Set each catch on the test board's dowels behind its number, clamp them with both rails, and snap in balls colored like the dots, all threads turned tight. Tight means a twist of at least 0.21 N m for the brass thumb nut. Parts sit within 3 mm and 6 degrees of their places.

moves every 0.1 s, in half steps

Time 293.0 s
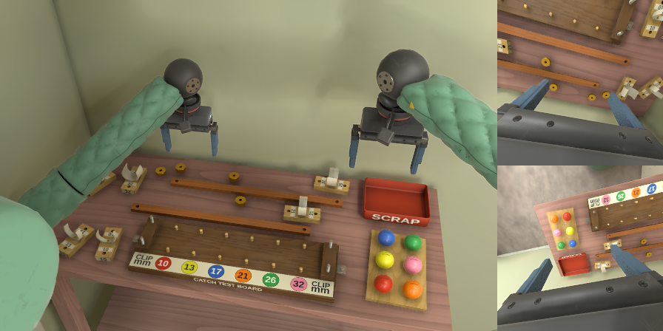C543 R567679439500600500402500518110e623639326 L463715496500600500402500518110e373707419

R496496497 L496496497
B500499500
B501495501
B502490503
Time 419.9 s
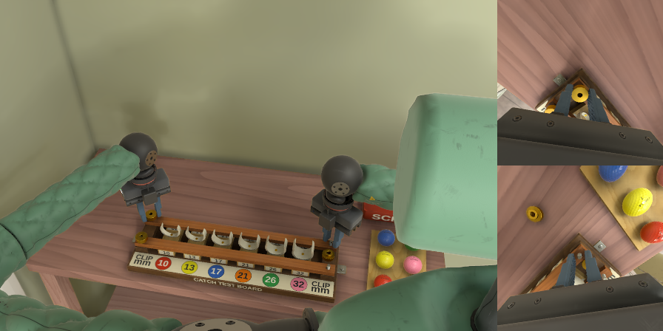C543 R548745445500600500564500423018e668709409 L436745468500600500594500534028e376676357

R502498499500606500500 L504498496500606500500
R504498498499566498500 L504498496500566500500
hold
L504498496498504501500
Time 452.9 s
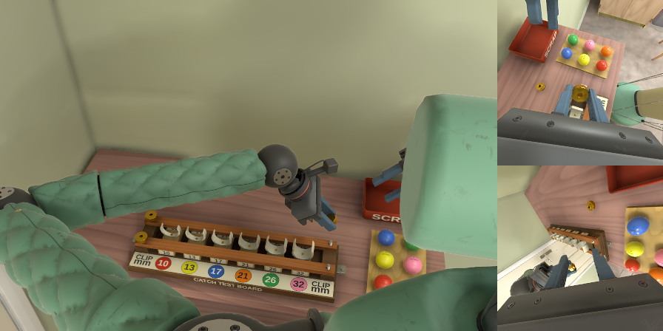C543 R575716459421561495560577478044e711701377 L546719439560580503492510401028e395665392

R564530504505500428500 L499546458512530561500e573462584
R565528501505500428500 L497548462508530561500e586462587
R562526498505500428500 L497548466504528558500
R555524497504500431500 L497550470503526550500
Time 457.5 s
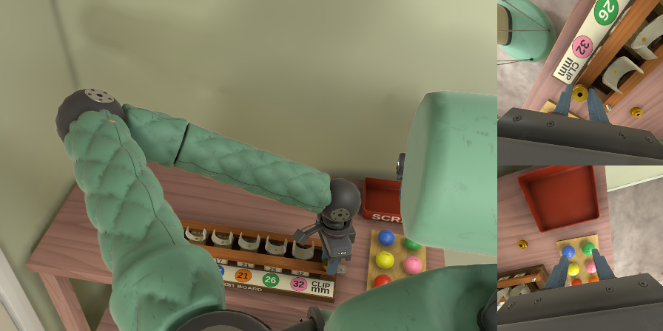C543 R597726459500600500598500480044e706683396 L545745428500600500493500600028e431636424

L498498496500612500500
L498498496500612500500e521468510
L498498496500614500500
L498498496500612500500
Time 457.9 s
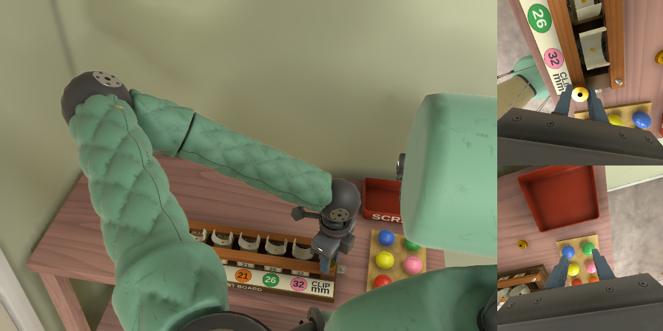C543 R597726459500600500598500480044e706684396 L545745428500600500561500579028e435629425

L498498496500610500500e520474508
L498498496500614500500
L498498496500612500500
L498498496500614500500e521476507
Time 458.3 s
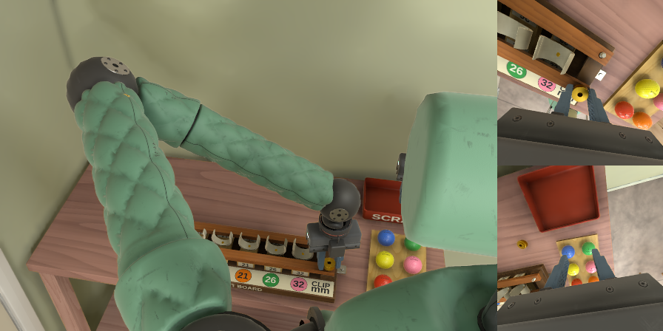C543 R597726459500600500598500480044e706684396 L545745428500600500600500499028e438622426

L498498496500614500500
L498498496500612500500e526478507
L498498496500612500500
L498498496500606500500
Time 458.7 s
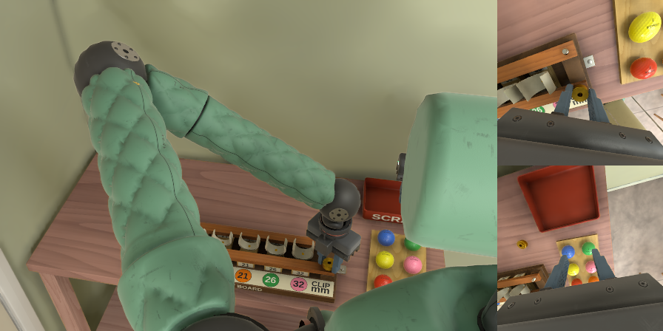C543 R597726459500600500598500480044e706684396 L545745428500600500566500425028e442616427

L498498496500566500500e513490505
L498498496500526500500
hold
hold
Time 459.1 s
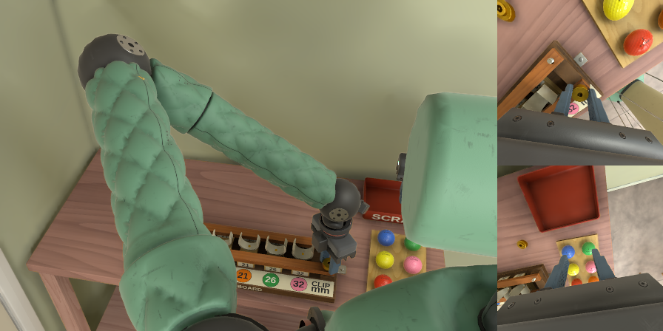C543 R597726459500600500598500480044e706684396 L545745428500600500541500409028e444614428

L498498496500496500510
L498498496500486500509
L498498496500452500500
L497498499500416500500e488526499
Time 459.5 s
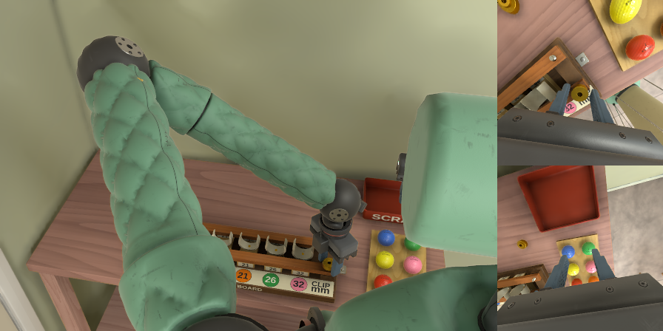C543 R597726459500600500598500480044e706684396 L545745428500600500555500417038e443615428

L497498499500398500500
L499496498500392500500
L498498496500390500500e483534497
L498498496501390502500
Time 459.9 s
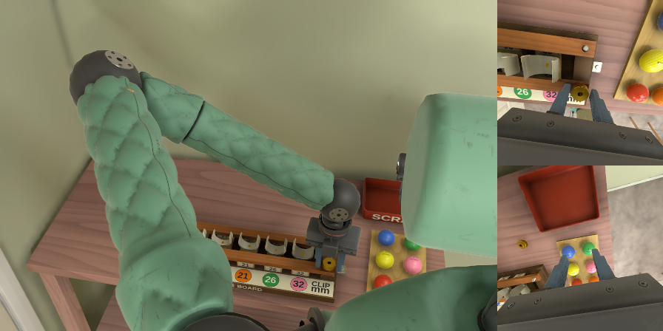C543 R597726459500600500598500480044e706684396 L545745428500600500598500480037e439621427

L499496498501390502500
R498498496 L499500498500390500500e485534496
L499498498500388500500
L498498496500390500500
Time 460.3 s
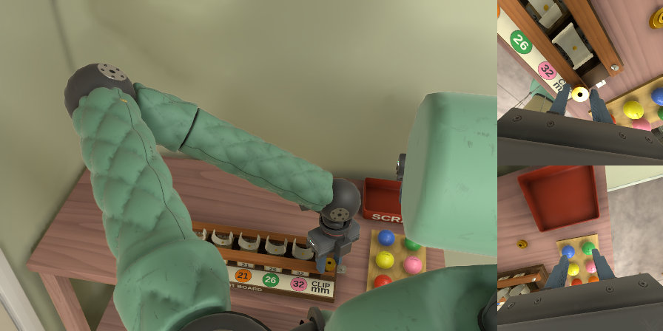C543 R597726459500600500598500480044e706684396 L545745428500600500582500558037e436627426

L498498496500390500500e481538494
Re493508504 L497498499500392500500
L499498498500392500500e488532495
L498500496501392502500
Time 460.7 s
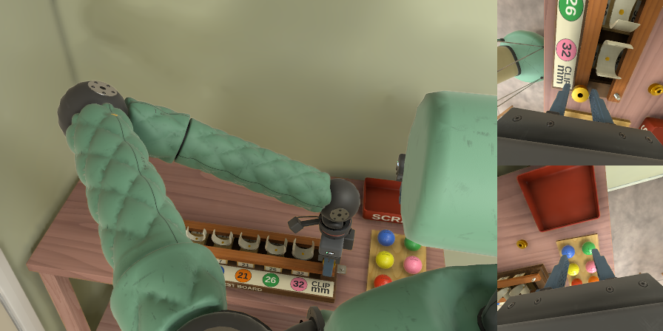C543 R597727459500600500598500480044e706684396 L545746428500600499515501599037e432634424

L499496498501390502500
L498500496500388500500e487544491
L499498498502388499500
L499496498502390499500e489536492
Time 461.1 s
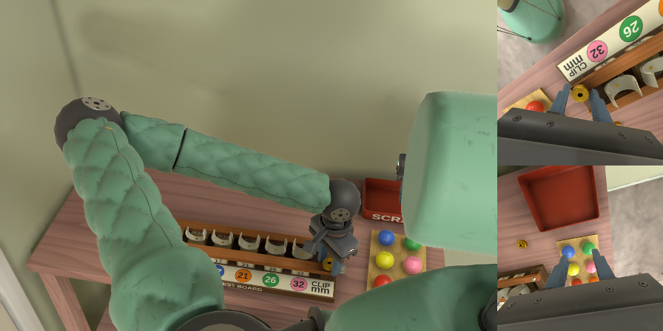C543 R597726459500600500598500480044e706684396 L545745428500600500438500578037e429642422

L498498496500390500500
L499498498500390500500e491540491
L498498496500390500500
L499498498500388500500e490540489
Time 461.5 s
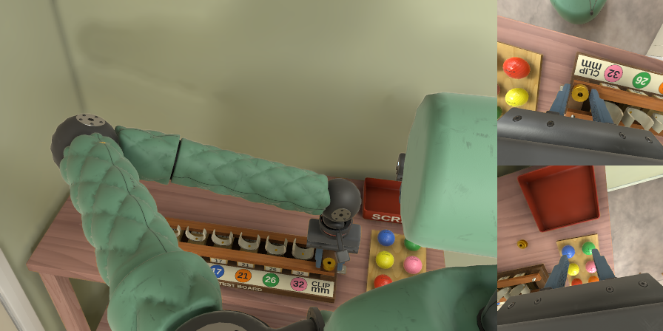C543 R597726459500600500598500480044e706684396 L545745428500600500400500508037e426649420

L498498496500390500500
L499498498500390500500e493536490
L497498499500392500500
L499498498502398499482
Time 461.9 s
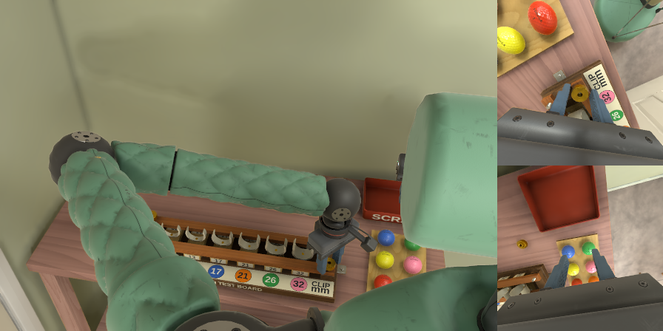C543 R597726459500600500598500480044e706684396 L545745428500600499420500441037e424657417

L498498496502438499500e499522494
L498498496500490500500
L498498496500544500500
L498498496500584500500
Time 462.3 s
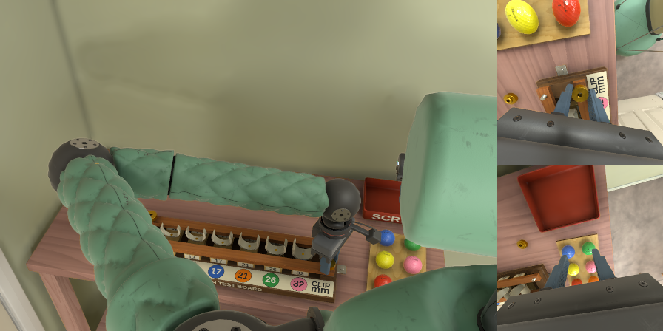C543 R597726459500600500598500480044e706684396 L545745428500600500435500424028e423659417

L498498496500604500500e514464515
L498498496500612500500
L498498496500614500500e517460516
L498498496500616500500
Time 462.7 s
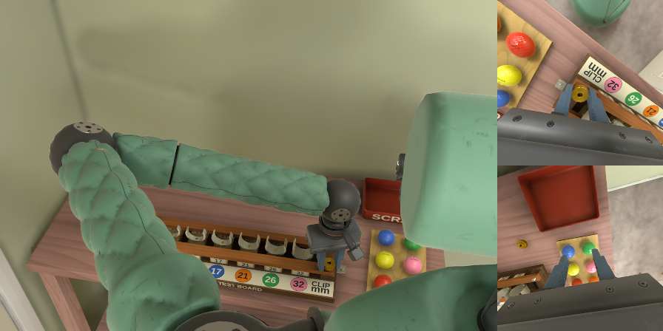C543 R597726459500600500598500480044e706684396 L545745428500600500401500483028e426650420

L498498496500612500500
L498498496500612500500e515466513
L498498496500614500500
L498498496500612500500e517468512
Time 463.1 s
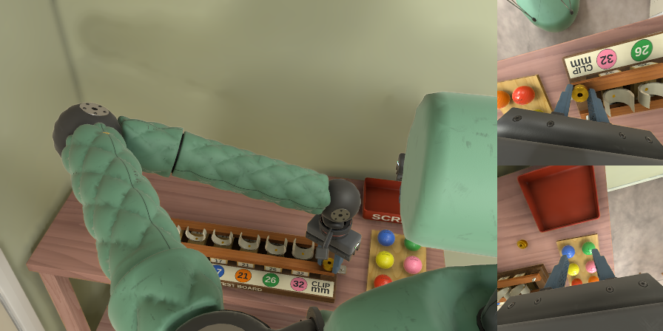C543 R597726459500600500598500480044e706684396 L545745428500600500429500570028e428642422

L498498496500612500500
L498498496500612500500e519470511
L498498496500614500500
L498498496500614500500e519470511
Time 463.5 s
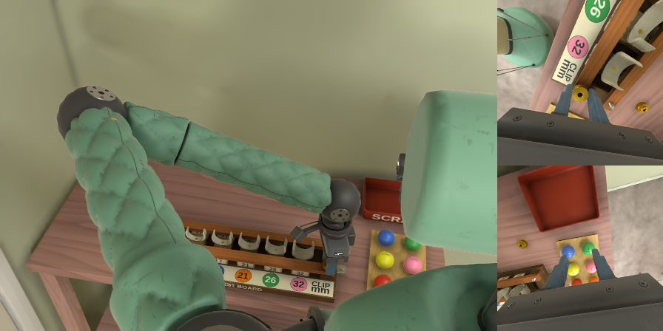C543 R597726459500600500598500480044e706684396 L545745428500600500504500600028e432635424

L498498496499612498500
L498498496500614500500e518470509
L498498496500614500500
L498498496500614500500e522470509
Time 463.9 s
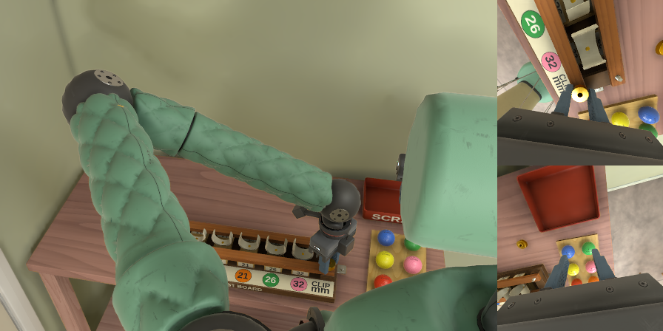C543 R597726459500600500598500480044e706684396 L545745428500600500577500564028e435628425

L498496496500612500500
L498498496500612500500
L498498496500612500500e524474508
L498498496500612500500
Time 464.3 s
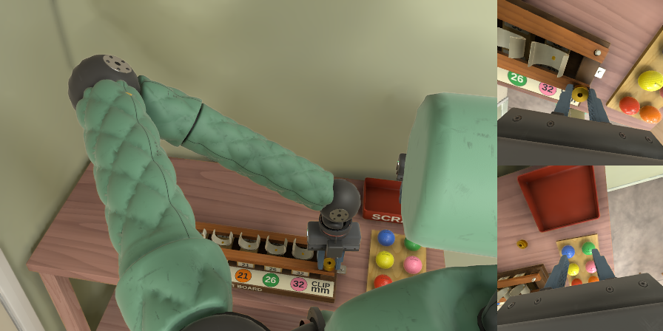C543 R597726459500600500598500480044e706684396 L545746428500600500600500496028e439621427

L498498496500612500500
L498498496500614500500e526478507
L498498496500612500500
L498498496500604500500
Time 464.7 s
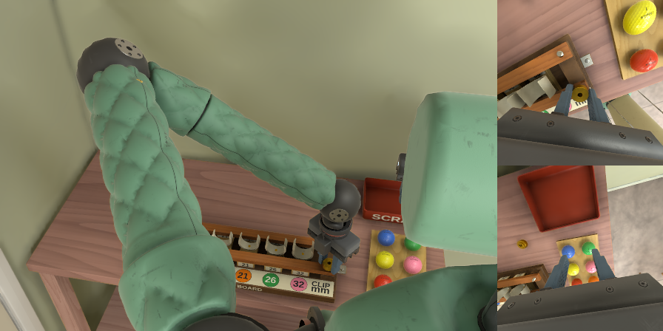C543 R597726459500600500598500480044e706684396 L545746428500600500565500424028e444615428

L498496496500566500500
L496496497500526500500
hold
hold
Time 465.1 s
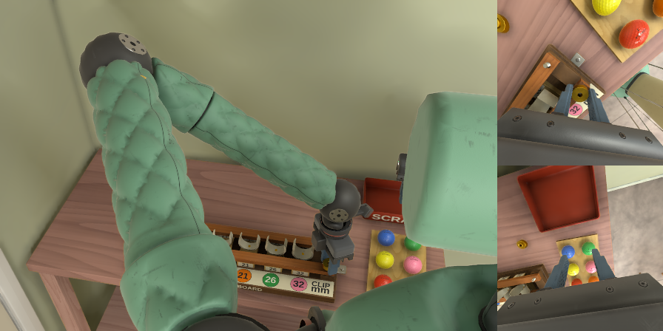C543 R597726459500600500598500480044e706684396 L545746428500600500529500404028e445613428

L498496496500496500510
L498496496500486500509
L498496496500452500500e494514501
L498496496500414500500
